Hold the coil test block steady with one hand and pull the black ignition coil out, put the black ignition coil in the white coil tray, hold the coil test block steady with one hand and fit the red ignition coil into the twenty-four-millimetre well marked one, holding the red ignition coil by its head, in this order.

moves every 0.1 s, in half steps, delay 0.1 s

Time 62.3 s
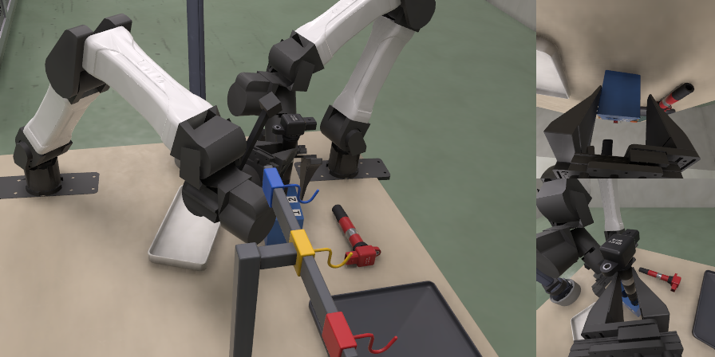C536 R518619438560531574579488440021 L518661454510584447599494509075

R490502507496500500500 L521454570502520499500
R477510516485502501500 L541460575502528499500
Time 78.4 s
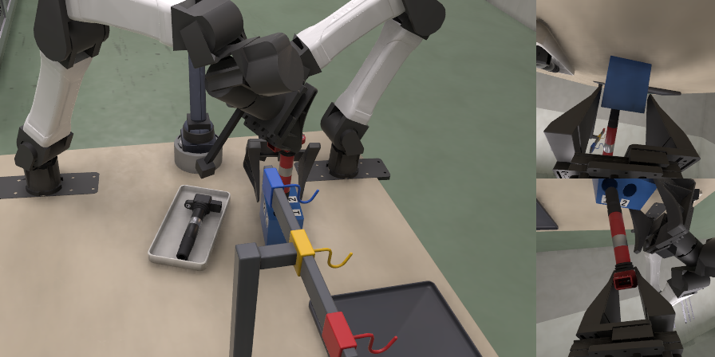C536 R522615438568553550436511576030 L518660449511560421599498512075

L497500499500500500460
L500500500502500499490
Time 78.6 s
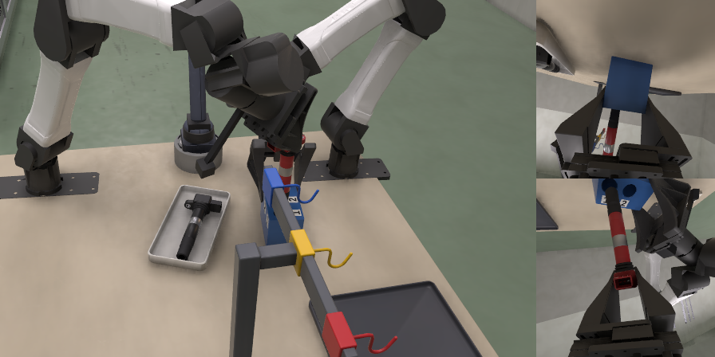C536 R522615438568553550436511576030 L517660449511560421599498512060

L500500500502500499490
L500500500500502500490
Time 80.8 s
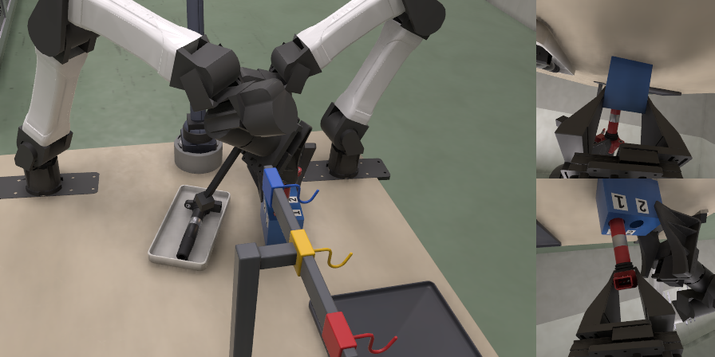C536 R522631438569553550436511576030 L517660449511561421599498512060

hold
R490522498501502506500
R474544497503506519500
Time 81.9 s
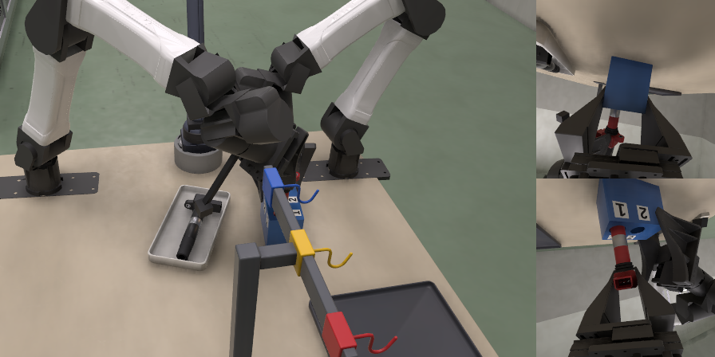C536 R521636438567553551436508576030 L517660449511561421599498512060

R472534494498510523500 L500508509506502499500
R484524495498506514500 L503514514511504499500
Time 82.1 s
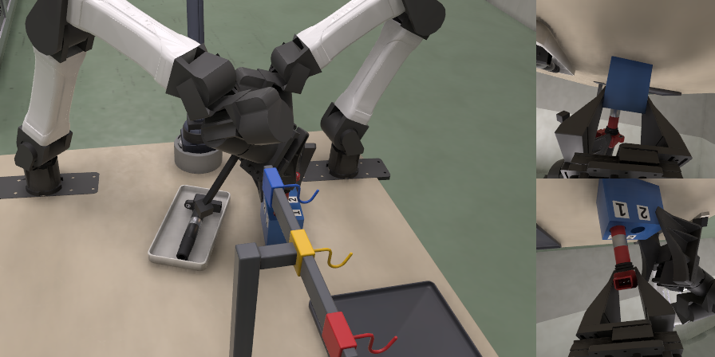C536 R521635438568552551436509576030 L517660449511561421599498512060

R494508496496504506500 L503522523516504497500
R504488500496500497500 L503530530522506496500
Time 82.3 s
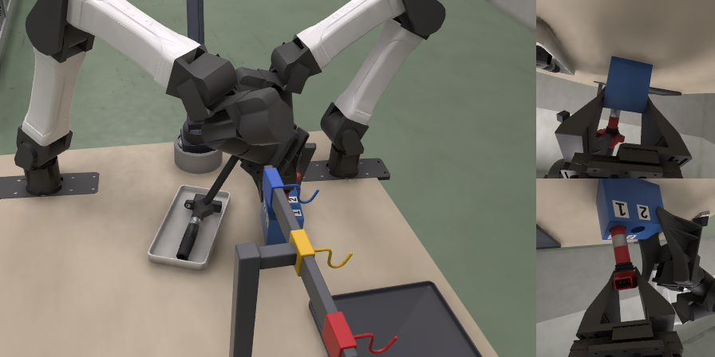C536 R522634438569552551436511576030 L517661449511561421599498511060

R513468500496498487500 L506534535527506496500
R521452501497494479500 L507538541530508497500
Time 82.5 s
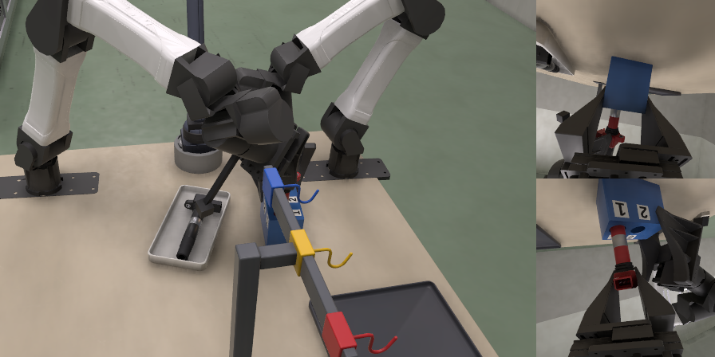C536 R522633438570551550436512576030 L518661449511561422599497512060

R521450503497494477500
L505538542
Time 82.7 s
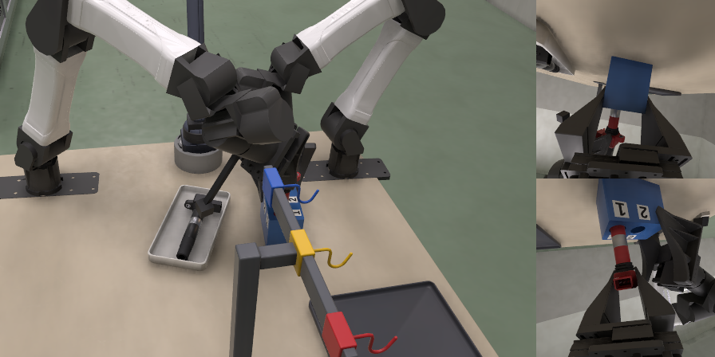C536 R522632438570551550436513576030 L518661449511562422599497512060

L505536542530508497500
hold
R521458506497492481500 L504534540528508498500
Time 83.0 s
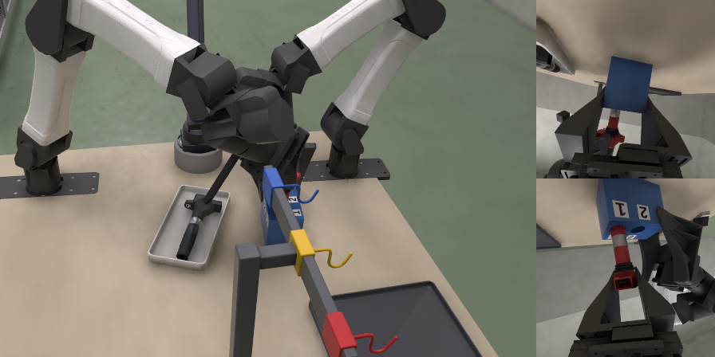C536 R522632438570551550437513576030 L518661449511562422599496512060

R515470504497494486500 L502524528520506499500
R508484503501498493500 L501514515513502500500
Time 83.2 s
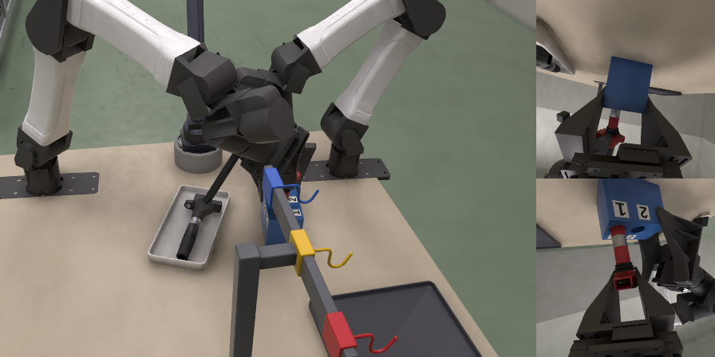C536 R522632438570552549437513576030 L518661449511561422599497511060

R504494503501498497500 L500508509506502499500
R499502503503500501500 L501502502502500499500
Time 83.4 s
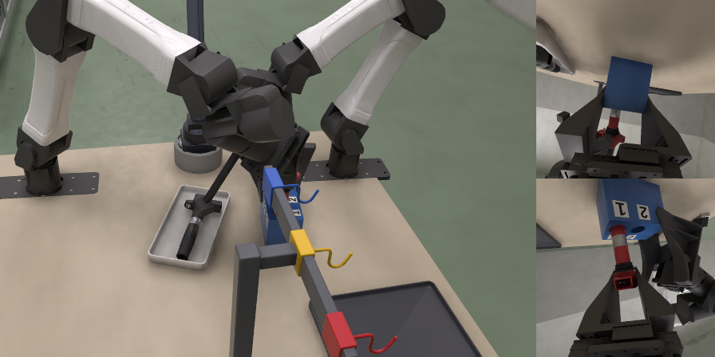C536 R522633437570552549437513576030 L517661449511561421599498512060

R498504501 L501502502
L501502502503500501500
hold
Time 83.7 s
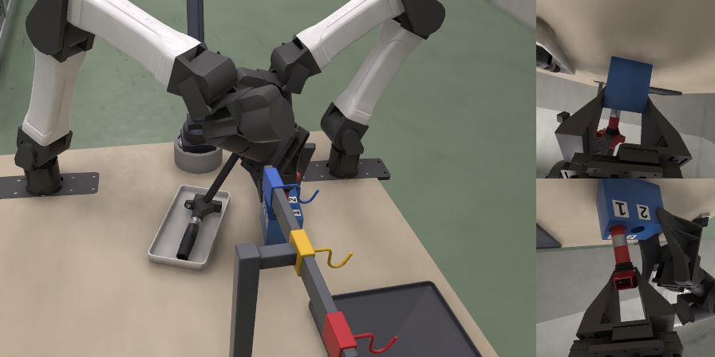C536 R522633437570552549437512576030 L517660448511560421599498512060

hold
R501500502501500502530 L499502503502500499515
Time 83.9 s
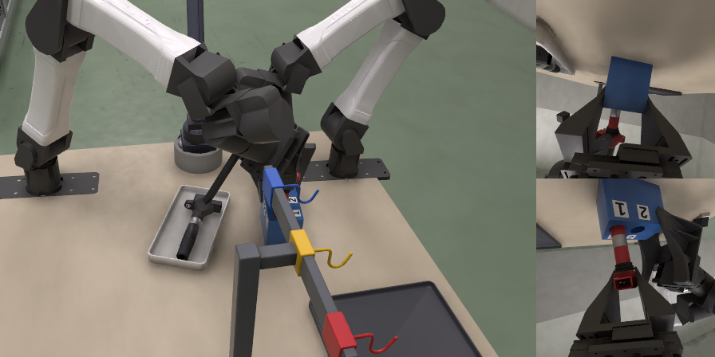C536 R522633437570552550437512576030 L517660448511560421599498512060

hold
R500500500
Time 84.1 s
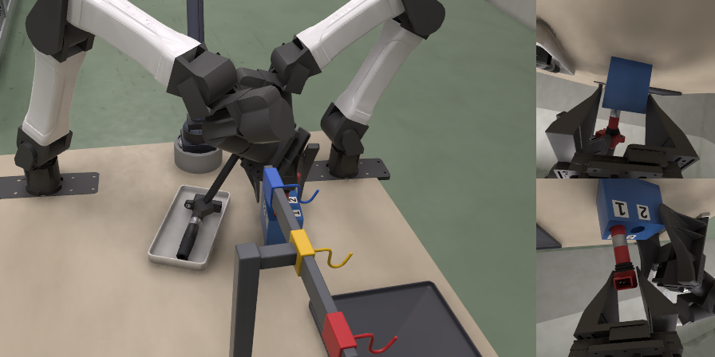C536 R522633438569552550436512576056 L517661448511561421599497512075

hold
R494498496 L499496507
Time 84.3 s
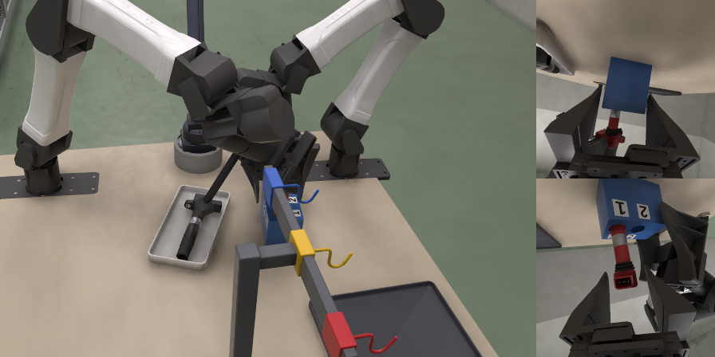C536 R522633438569552550436512576060 L517661448511561421599497512075

R483490488 L498488519
R471476481 L497474530
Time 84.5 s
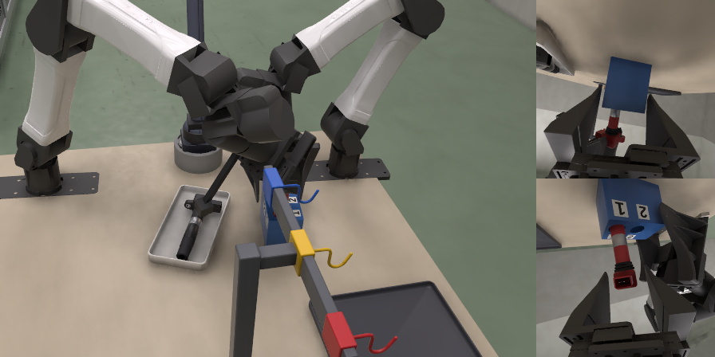C536 R521633437569552550437511577060 L517660450511561421599497511075

R458458474 L495460540
R455444471 L495448540
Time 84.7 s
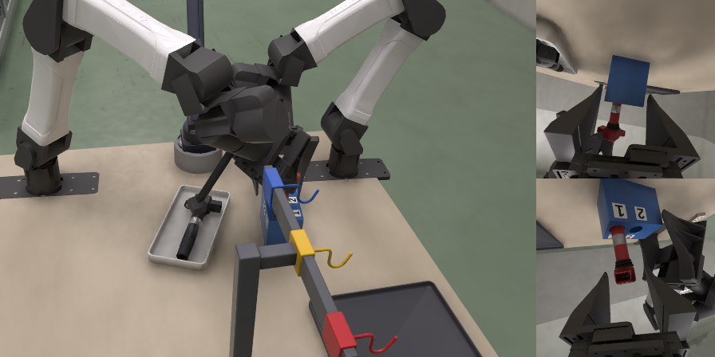C536 R518629434569553549437511577060 L516657453511561422599497511075

R455436473 L497438535
R463438478 L500438527
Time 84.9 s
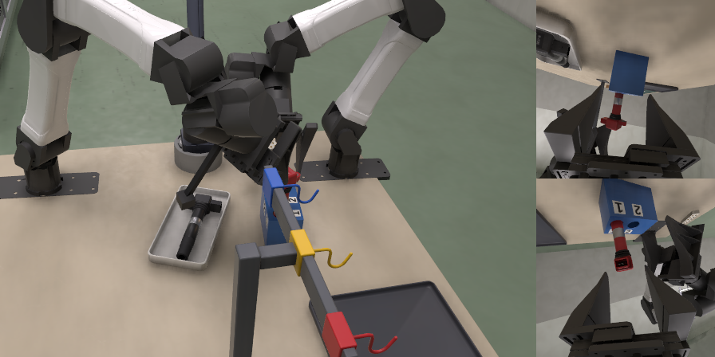C536 R514624431569553549437511577060 L516651457511561422599497511075

R469444482 L501446520
R476456487 L500458513
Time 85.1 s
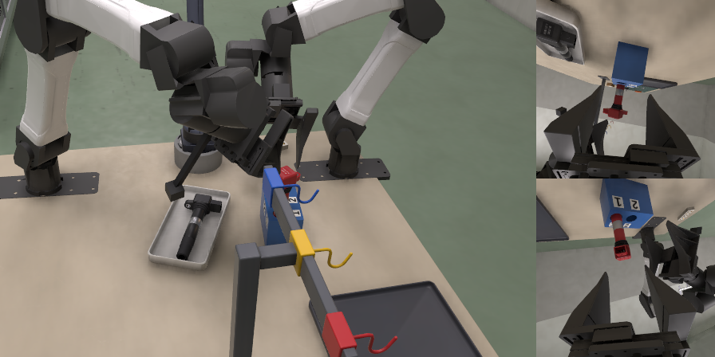C536 R511619429569553549437511577060 L516646459511561422599497511075

R482468491 L498468510
R488480495 L499478507
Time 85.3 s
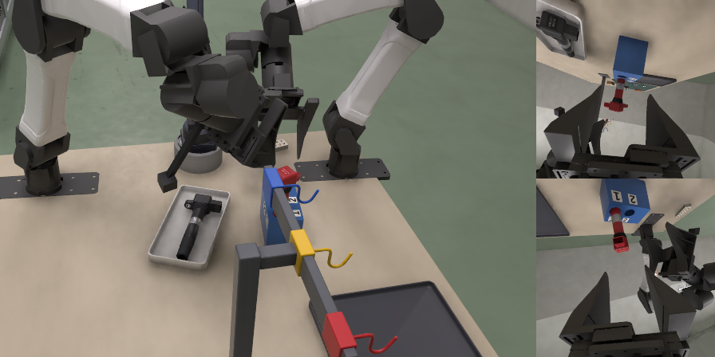C536 R509616428569552549437512577060 L516644460511561422599497512075

hold
hold
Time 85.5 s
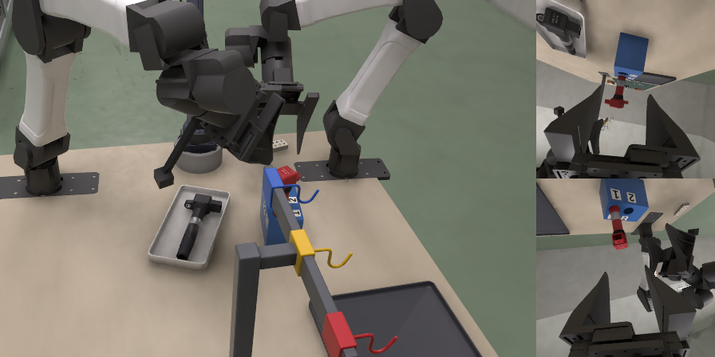C536 R508614428569553549437512577060 L516642461511561422599497512075

hold
R500500500
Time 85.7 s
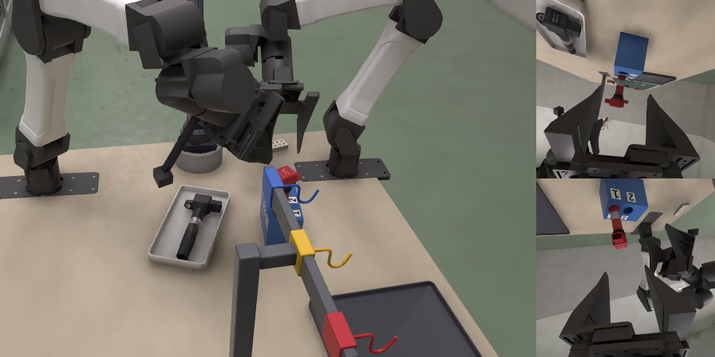C536 R508614428569553549437511577060 L516642461511561422599497512075

hold
hold
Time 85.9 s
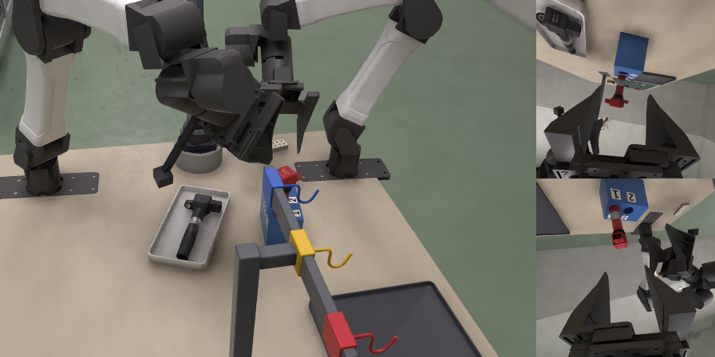C536 R508614428569553549437511577060 L516642461511561422599497512075

hold
hold
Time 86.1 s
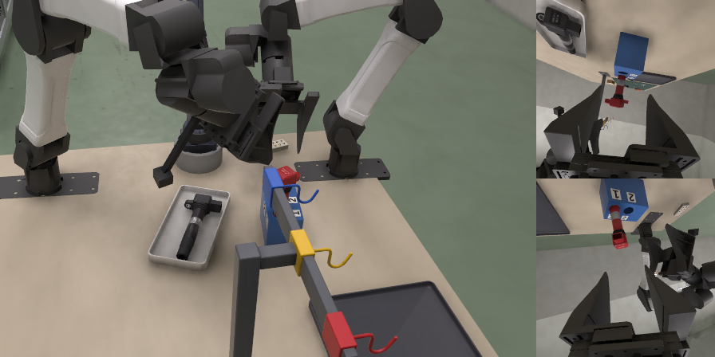C536 R508614428569553549437512577060 L516642461511561422599497512075

hold
hold
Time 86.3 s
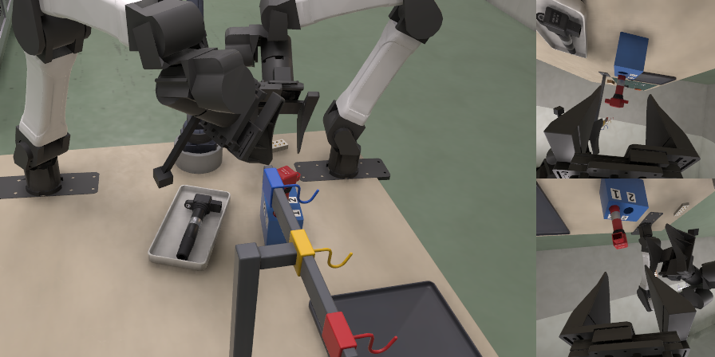C536 R508614428569553549437512577060 L516642461511561422599497512075

done
